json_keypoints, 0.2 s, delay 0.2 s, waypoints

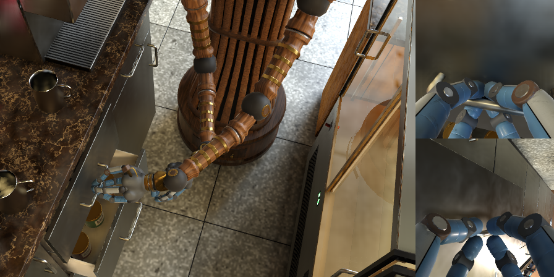R 765 -166 522, 74 -54 -39, 65 48 59, 14, tips 0 -17 179, 17 0 178, 0 17 179, -17 0 178. L 904 -331 816, 26 -93 -25, -68 -36 64, 4, tips 0 11 179, 11 0 180, -1 -13 180, -10 -1 180. Camera 1448 122 2325, -49 -8 -87, -26 96 6
{"right": {"points": [675.9, -101.1, 568.9, 754.1, -174.3, 512.2, 776.3, -158.1, 532.1], "thumb": [0.0, -16.7, 178.8], "index": [16.8, -0.1, 178.3], "middle": [0.0, 16.8, 178.6], "ring": [-16.8, -0.1, 178.3]}, "left": {"points": [872.4, -219.0, 845.7, 895.3, -335.3, 823.7, 911.7, -326.7, 808.3], "thumb": [0.0, 10.7, 179.3], "index": [11.5, 0.0, 180.0], "middle": [-0.6, -13.0, 180.4], "ring": [-10.2, -0.7, 179.9]}}

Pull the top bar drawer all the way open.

{"right": {"points": [676.2, -100.6, 569.5, 754.1, -173.6, 512.2, 776.3, -157.5, 531.9], "thumb": [0.0, -17.0, 178.9], "index": [17.1, 0.0, 178.5], "middle": [0.0, 17.1, 178.7], "ring": [-17.1, 0.0, 178.4]}, "left": {"points": [872.4, -113.7, 846.1, 894.1, -229.9, 823.5, 907.9, -223.1, 810.6], "thumb": [0.0, -7.1, 169.3], "index": [-14.1, -0.3, 164.0], "middle": [0.4, 14.0, 163.5], "ring": [15.8, 0.3, 162.9]}}
